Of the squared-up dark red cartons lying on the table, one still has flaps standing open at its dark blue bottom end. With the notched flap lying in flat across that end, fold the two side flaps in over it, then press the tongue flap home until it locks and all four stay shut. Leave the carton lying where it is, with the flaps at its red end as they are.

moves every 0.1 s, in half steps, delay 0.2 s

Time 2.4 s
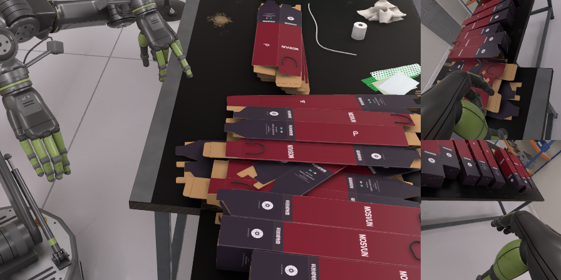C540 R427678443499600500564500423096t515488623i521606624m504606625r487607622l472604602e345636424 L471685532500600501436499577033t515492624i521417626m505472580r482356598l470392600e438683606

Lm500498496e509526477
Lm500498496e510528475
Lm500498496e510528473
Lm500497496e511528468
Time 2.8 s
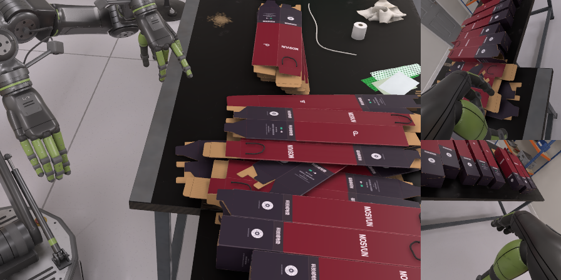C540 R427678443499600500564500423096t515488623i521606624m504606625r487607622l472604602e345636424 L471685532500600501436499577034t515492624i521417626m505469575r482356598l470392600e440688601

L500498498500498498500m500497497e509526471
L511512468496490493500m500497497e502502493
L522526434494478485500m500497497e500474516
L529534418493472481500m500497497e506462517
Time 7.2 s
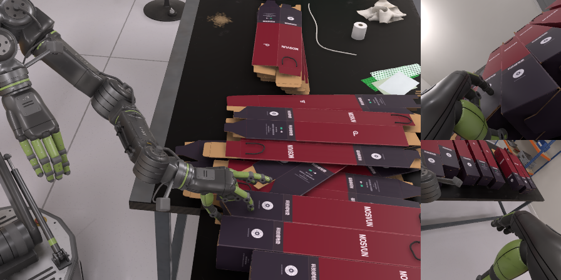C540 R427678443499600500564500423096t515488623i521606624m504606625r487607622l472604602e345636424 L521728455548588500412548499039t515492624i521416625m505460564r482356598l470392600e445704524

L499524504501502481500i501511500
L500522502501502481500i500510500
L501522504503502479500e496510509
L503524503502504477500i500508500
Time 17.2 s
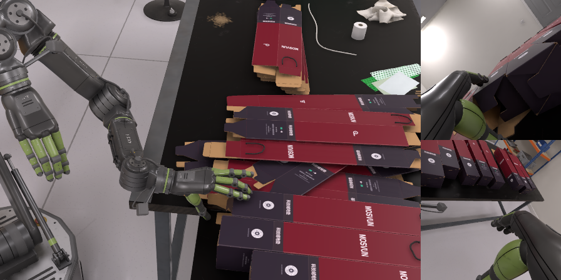C540 R427677443500600500564500423096t515488623i521606624m504606625r487607622l472604602e345636424 L515736463566575496425566504096t514505624i522385620m504381623r482356598l469388597e439718539

Lm500501500
L504524501t508506498
R502500500 Lt509507498i501498499m500502500
Li500506503m500509502
L502524501t507506498i500507503m500513503
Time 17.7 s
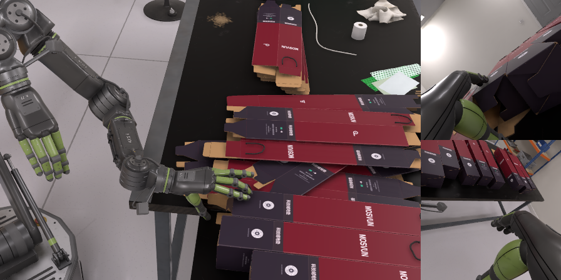C540 R427677443500600500564500423096t515488623i521606624m504606625r487607622l472604602e345636424 L515736463565576496425565504096t514505624i522385620m504381623r482356598l469388597e439718539

Li500515506
Li501515506m500511503
Li502514505
L498526500
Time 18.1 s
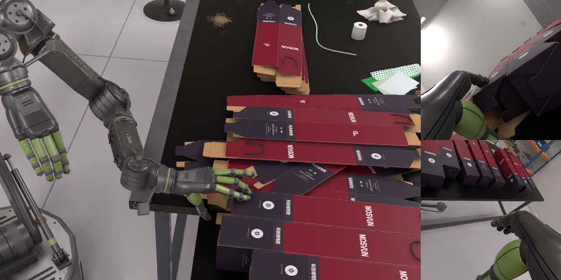C540 R427677443500600500564500423096t515488623i521606624m504606625r487607622l472604602e345636424 L515736463567574496426567504096t517507624i522388622m504385624r482356598l469388597e439718539

Lt504504499
Lt505504499
R501500498 Lt506504499
Lt507504499i501513504
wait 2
L498526499503500495500t504504499
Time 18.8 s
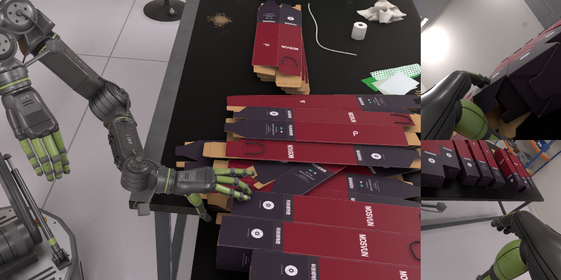C540 R427677443500600499564500423096t515488623i521606624m504606625r487607622l472604602e345636424 L516735464568573496427568504096t521507623i524390622m505387624r482356598l469388597e439718539

L500526498501500489500t501504499
L502526500502500491500t498504499
L504526499502500493500t495504499
L504526501503500495500t492505499
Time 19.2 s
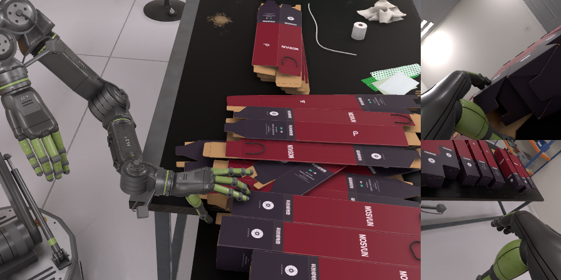C540 R427677443500600500564500423096t515488623i521606624m504606625r487607622l472604602e345636424 L516735463572570496430572503096t523506624i524393624m504390625r482356598l469388597e439718539

R502500500 L504526501503500495500t491505499
L505524503503500495500t489505498
L505524503503500495500t488505497
L507524502505500495500t488506497
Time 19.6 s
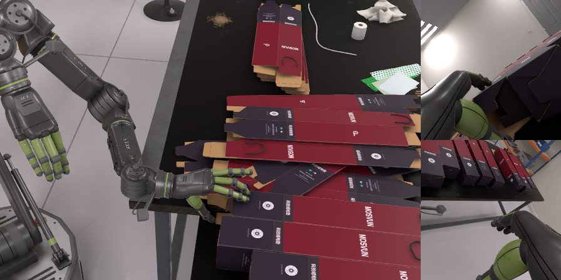C540 R427677443500600500564500423096t515488623i521606624m504606625r487607622l472604602e345636424 L516735463574567495433574503095t518503625i524395624m504392626r482356598l469388597e439718538

hold
L505520505504500499500t495508498
L506518507504500499500t498508498
Lt501508498m500503500
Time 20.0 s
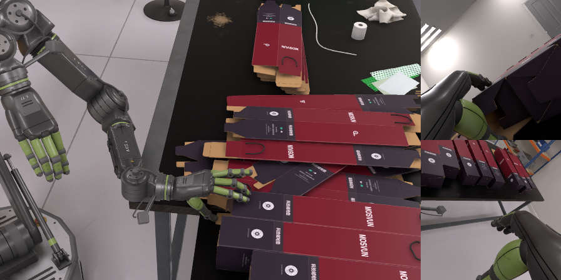C540 R427677443500600500564500423096t515488623i521606624m504606625r487607622l472604602e345636424 L517735462576564495436577503092t512502624i524396625m504393626r482356598l469388597e438718537

L505516505504500499500t504508499m500505501
Lt505508499i500507502m500506501
L505516505504500499500t506507499i500507502m500507501
L503516503t507507498i500509502
L503514503501500498500i500509502
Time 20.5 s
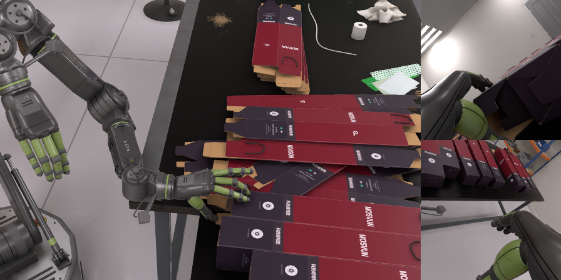C540 R427677443500600500564500423096t515488623i521606624m504606625r487607622l472604602e345636424 L517735463577564495436577503092t514504624i524398625m504396627r482356598l469388597e439718538

Lt504505499m500504500
L502514501t502503500
L502512501t501503500m500502500
L502512501502498500500t499502499
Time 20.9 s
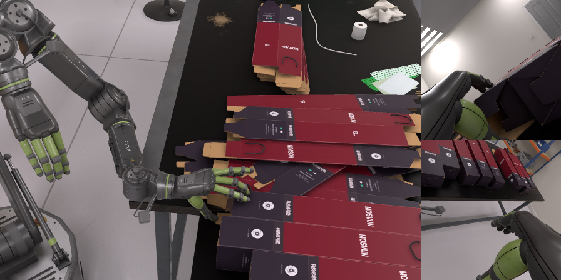C540 R427677443500600500564500423096t515488623i521606624m504606625r487607622l472604602e345636424 L518734463578563495437578504092t515506623i525401626m504399627r482356598l469388597e439718538

L502510501t498502499
Lt497501499m500503500
L503508503t497501500m500505500
L505508503t497500500m500506500
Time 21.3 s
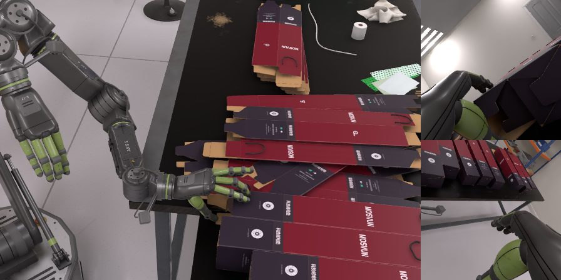C540 R427678443500600500564500423096t515488623i521606624m504606625r487607622l472604602e345636424 L518734463578563496438578504092t514507623i524401626m504399626r482356598l469388597e439718538

L505506503e504494501
L503506503t497499500
L503504503
L503504503t498498500m500503500
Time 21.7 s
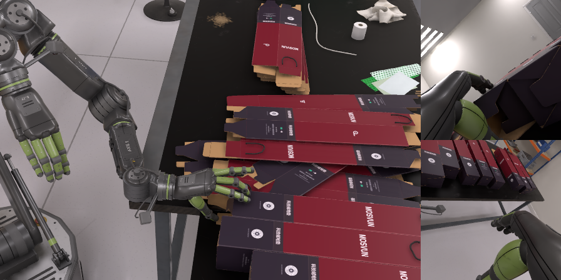C540 R427678443500600500564500423096t515488623i521606624m504606625r487607622l472604602e345636424 L518734462578562496438578504091t513508623i524402626m504402626r482356598l469388597e439718538

L503502503
Lt499496500
L503500503t500495501i500506501
L503498503500500502500
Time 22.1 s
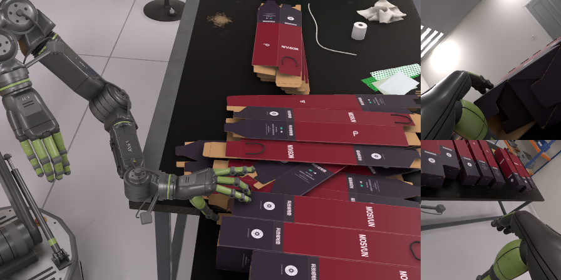C540 R427678443499600500564500423096t515488623i521606624m504606625r487607622l472604602e345636424 L519734462578562496438578504091t512508623i524403627m504402626r482356598l469388597e439717538

L502498501t501495501i500508502m500502501
L500498502500500502500t502495501i500510502
L500496502i500512501m500503500
hold
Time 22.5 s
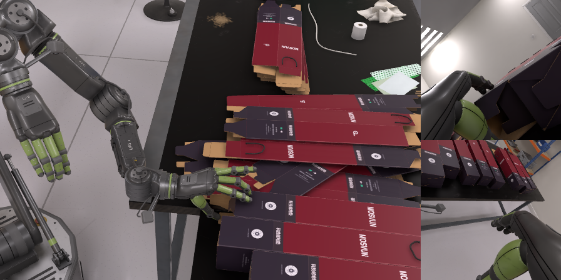C540 R427678443499600500564500423096t515488623i521606624m504606625r487607622l472604602e345636424 L519734463578563496437578504089t512507623i525404627m504402627r482356598l469388597e440717538

L502498500500500502500t499498500
L502498500t498497500i499508501
L500498502t498495500i500507501
L500498502500500502500t498493501
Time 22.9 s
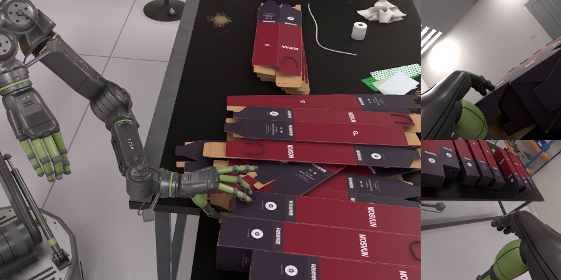C540 R427678443499600500564500423096t515488623i521606624m504606625r487607622l472604602e345636424 L520733463577564496436577504086t512508622i525408627m504405626r482356598l469388597e440717538

Lt499493501
Lt500493501i500509501
hold
hold
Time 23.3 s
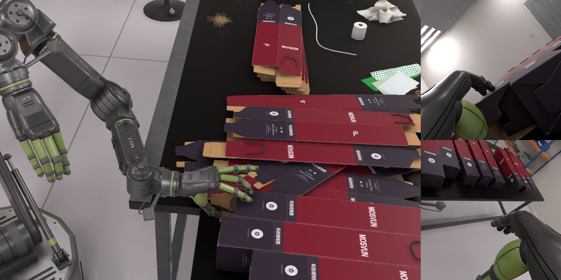C540 R427678443499600500564500423096t515488623i521606624m504606625r487607622l472604602e345636424 L520732463576564495436576504083t511505622i525409628m504405626r482356598l469388597e440716538

Lt503496501
Lt504496501
L500500502t505496501
L502498500501500498500t505496501
L502498500t504497501i499508501
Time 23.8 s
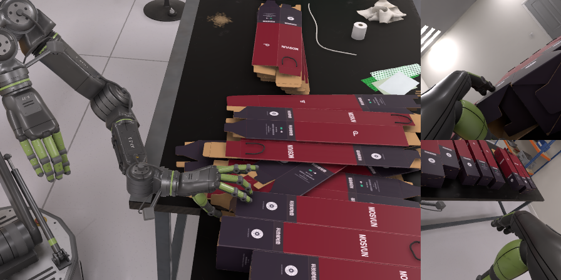C540 R427678443499600500564500423096t515488623i521606624m504606625r487607622l472604602e345636424 L520732463576564495436576504082t512504623i526410628m504405626r482356598l469388597e440716538

L500496500t500498500i500509501
L500494502
L502494501500500498500
L502494500
